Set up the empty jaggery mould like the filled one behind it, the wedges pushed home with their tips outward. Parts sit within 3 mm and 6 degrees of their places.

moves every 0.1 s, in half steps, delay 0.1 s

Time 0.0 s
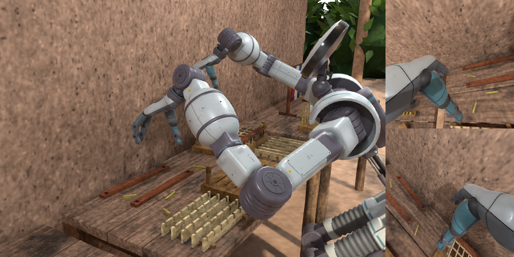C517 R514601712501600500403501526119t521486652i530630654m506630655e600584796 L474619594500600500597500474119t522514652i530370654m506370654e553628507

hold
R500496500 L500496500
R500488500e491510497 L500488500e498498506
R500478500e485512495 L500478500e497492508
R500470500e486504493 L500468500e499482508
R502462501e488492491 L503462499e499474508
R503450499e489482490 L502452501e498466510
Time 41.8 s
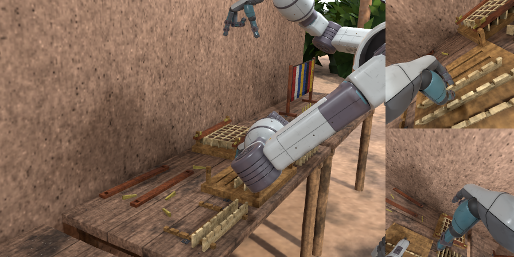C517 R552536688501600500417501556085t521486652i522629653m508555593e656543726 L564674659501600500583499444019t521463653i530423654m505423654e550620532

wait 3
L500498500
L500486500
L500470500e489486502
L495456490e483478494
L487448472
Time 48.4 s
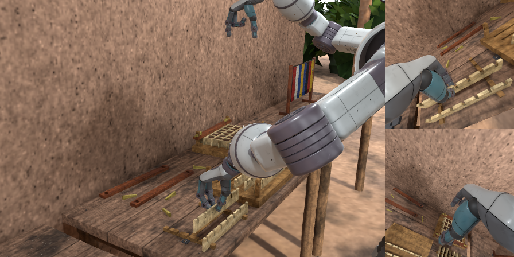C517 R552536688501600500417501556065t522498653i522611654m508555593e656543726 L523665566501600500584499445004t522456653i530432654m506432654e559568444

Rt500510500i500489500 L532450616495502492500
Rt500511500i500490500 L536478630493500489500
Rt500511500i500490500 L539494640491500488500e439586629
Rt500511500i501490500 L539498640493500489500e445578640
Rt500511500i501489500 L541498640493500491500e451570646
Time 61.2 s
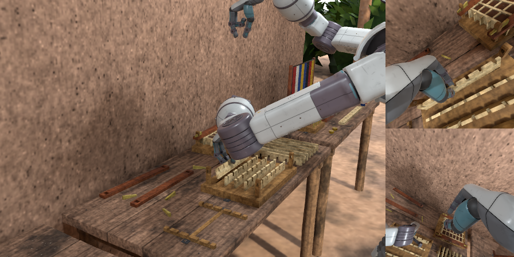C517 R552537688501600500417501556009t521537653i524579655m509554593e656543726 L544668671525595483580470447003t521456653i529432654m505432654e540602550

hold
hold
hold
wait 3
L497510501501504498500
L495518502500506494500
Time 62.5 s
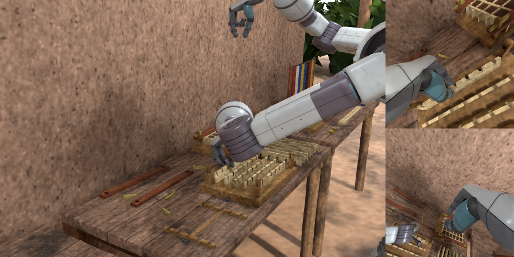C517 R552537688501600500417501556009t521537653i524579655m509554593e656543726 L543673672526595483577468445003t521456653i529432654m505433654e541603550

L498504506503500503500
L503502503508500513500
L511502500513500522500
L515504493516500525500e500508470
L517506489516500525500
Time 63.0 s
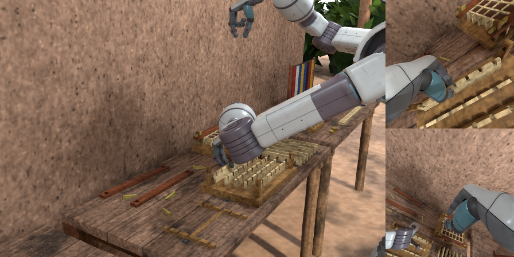C517 R552537688501600500417501556009t521537653i524579655m509554593e656543726 L543673673517598489580480443003t520456653i530432655m506432654e541605548

L515504488513500522500
L512506490511500517500
L506504494507500511500
hold
hold
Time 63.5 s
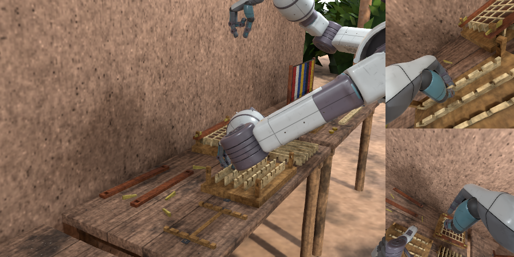C517 R552537688501600500417501556009t521537653i524579655m509554593e656543726 L546674671502600499582498442003t520456653i530432655m506432654e542607542

hold
R507514505500494500500e524496511 Lt500495499i500503499m500502500
R515532512500488500500e550496520 L498504499t499500500i500501500m500501500
R527558520500478500500e571520526 L498502499t500501500i500499500m500499500
R537578528499472502500e579558522 L500494500
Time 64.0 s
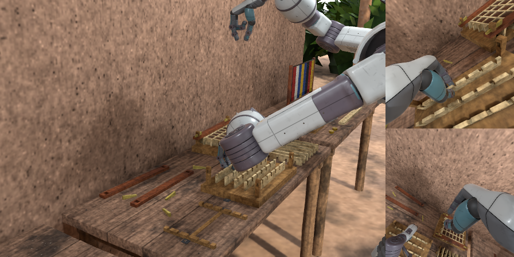C517 R554541689501600500414501552009t521537653i524579655m509554593e660543727 L546674671502600499582498442005t520458653i530432655m506432655e542608542

R545606533498464499500e597584520 L500478500t500500499i500499500m500498500
R550620539498458499500e613584517 L499456502t500501500i500499500
R553626541500456500500e625570513 L492428499t500505500i500494500m500495500
R555628541499456502500e625560507 L483414494t501507500i500490500m500491500
R554628539497454501500e621550501 L455402484500500500500t501505500
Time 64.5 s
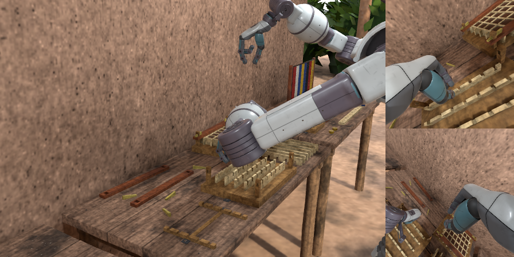C517 R566569698501600501402501520009t521537653i524579655m509554593e685559732 L545664671502600499582498442013t520461653i530427655m506428654e540604542

R553626541498454499500 L429404474500500500500t501501500m500495500
R551628540498456499500 L400428464500498500500e470448455
R551628540498456499500 L381456459e474454448
R551630540498456499500 L372484454500498500500e482466444
R551628540500456500500 L370494453501498503500e487474448
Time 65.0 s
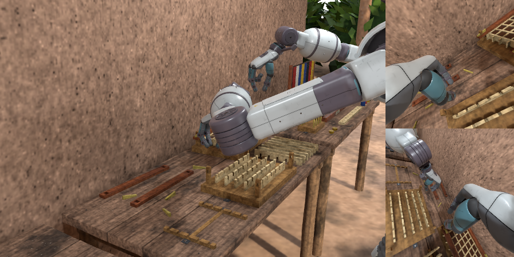C517 R580601707501600500402501481009t521537653i524579655m509554593e712569731 L523646663501600499582498443022t521464653i530421655m506421654e533592533

R551626540500456500500 L370500453e490478452
R553626541500456500500 L370500453501498503500e491478461
R553626541500456500500 L376498455e493480468
R551626540500456500500 L387500459503498503500e494482475
R550626539501456498500 L404502465
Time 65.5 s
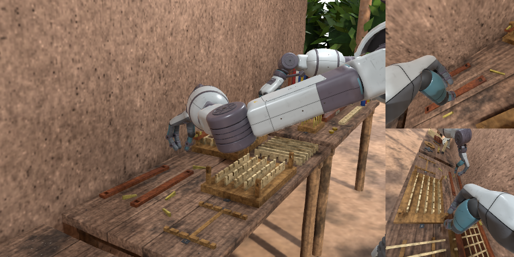C517 R593632717500600500416500445009t521537653i524579655m509554593e724575728 L491646652500600500583500444022t521463653i530421655m506421654e530586522

R545620535501460498500 L423502472501498503500
R536614530501468498500 L444504480
R527608520500476500500 L462506486
R517594512501486498500 L481504493
R509576505503494499500e488524493 L494502498
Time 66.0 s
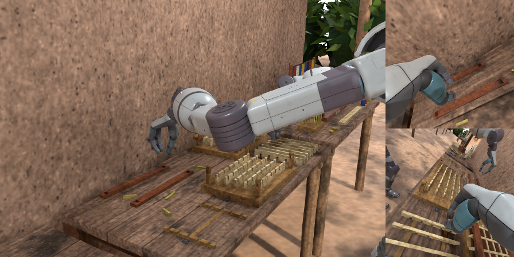C517 R603662724501600499435499424009t521537653i524579655m509554593e723585724 L475647646499600500583501445022t521463653i530421655m506421654e530584520

R501552503
R502536501
R500516500
hold
R498500499
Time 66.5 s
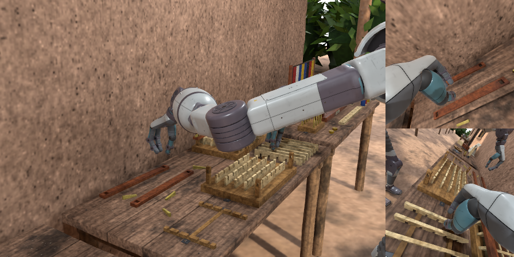C517 R604672725501600500436501423009t521537653i524579655m509554593e721589723 L474647646499600500583501445022t521463653i530421655m506421654e529584520

hold
hold
hold
R500516500t500502500
R498532499499498502500t500505500i500497500
R499544497
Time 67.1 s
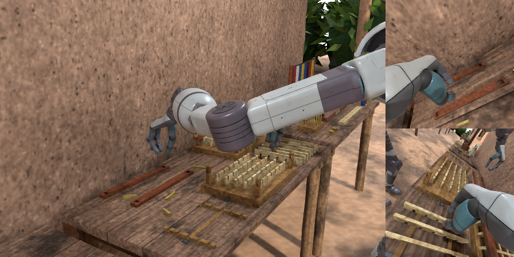C517 R603673725501600500436501423009t521538653i524579655m509554593e721590723 L475647646499600500583501445022t521463653i530421655m506421654e529584520

R498538499t500504500i500496500
R498528499t500504500i500496500
R500518500i500496500
R500508500t500504500i501496500
Rt500504500i501496500
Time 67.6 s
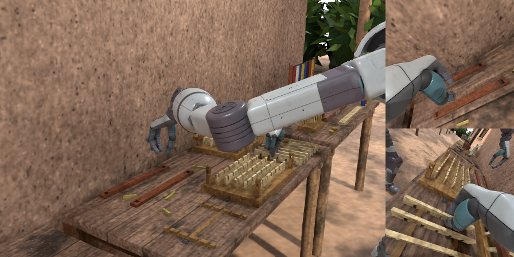C517 R603681725500600500437500422000t522544653i524573655m509554593e719594721 L475647646499600500583501445022t521463653i530421655m506421654e529584520

Rt500501500i501496500
Rt500502499i500497499m500500499
Rt501509497i501492497m500500497
Rt502515495i502487495m500499496
Rt501515495i502486495m500500496
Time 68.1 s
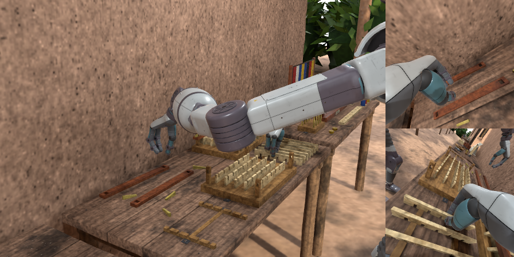C517 R603682725500600500437500422000t522546653i524570655m509554592e719594721 L475647646499600500583501445022t521463653i530421655m506421654e529584520

Rt501515495i502486495m500500496
Rm500500496
R500490500t502515495m500500496
R500472500m500500496
R500448500
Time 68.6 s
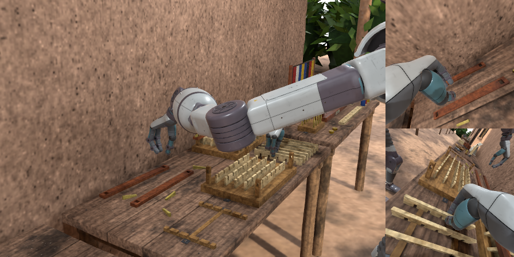C517 R603681725500600500437500422000t521547653i524570654m509554585e719594721 L475647646499600500583501445022t521463653i530421655m506421654e529584520

R501428498m500500496e514464514
R495410490e514458516
R485392477e510458514
R469398450497502501500m500501498
R449420422
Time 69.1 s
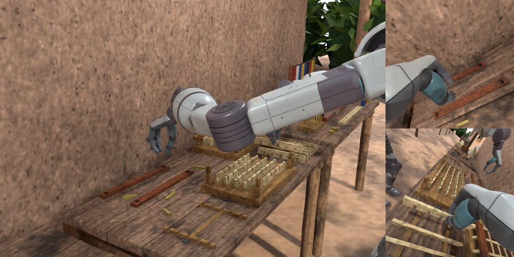C517 R602662723500600500437500422000t521547653i524570654m509554580e722586724 L475647646499600500583501445022t521463653i530421655m506421654e530584520

R438456401496504501500
R432480399
R440498408496504501500e452524498
R448510420
R462522441
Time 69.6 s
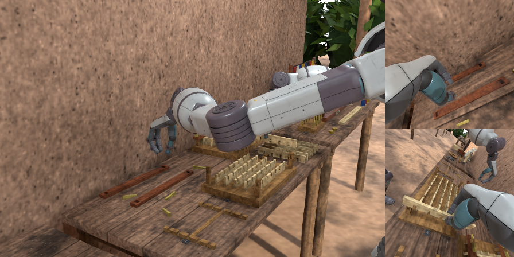C517 R587651701500600498435498424000t521547653i524570654m509555579e713588725 L474647646499600500583501445022t521463653i530421655m506421654e530584520

R476536461
R488540481499502502500
R496536492
R500522500
hold
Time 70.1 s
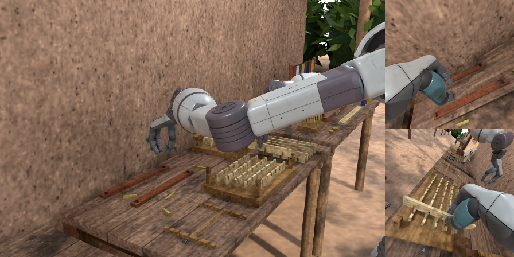C517 R581658691499600497434497425000t521547653i524570654m509555579e707594723 L475647646499600500583501445022t521463653i530421655m506421654e529584520

hold
hold
hold
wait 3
R499510502497498501500
R501522504496498501500
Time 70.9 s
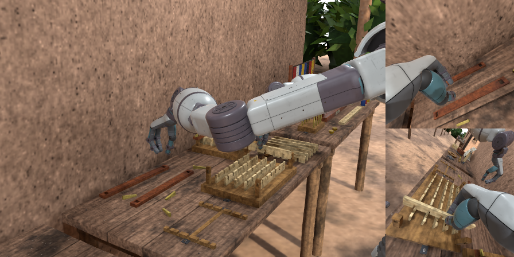C517 R581660692499600497434497425000t521547653i524570654m509555579e707594722 L475647646499600500583501445022t521463653i530421655m506421654e529584520

R501530504
R499528502498500499500
R498524499
R501520498
R500522500
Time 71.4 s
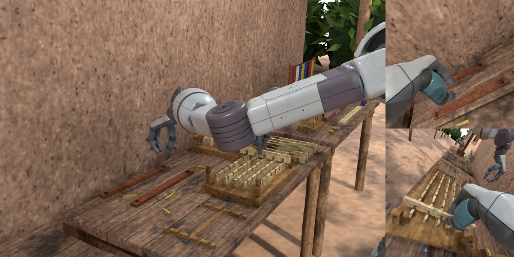C517 R581666692499600495434495425000t521547653i524570654m509555579e707597721 L475647646499600500583501445022t521463653i530421655m506421654e529584520

R502524501
R500526500
R500524500
R500522500
R500520500
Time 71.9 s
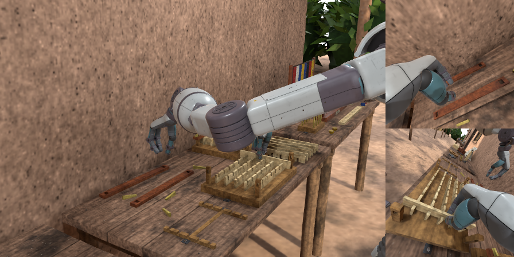C517 R581672692499600495434495425000t521547653i524570654m509555579e706600720 L475647646499600500583501445022t521463653i530421655m506421654e529584520

R500518500
R500514500e498500499
Re499496502
R500502500
hold
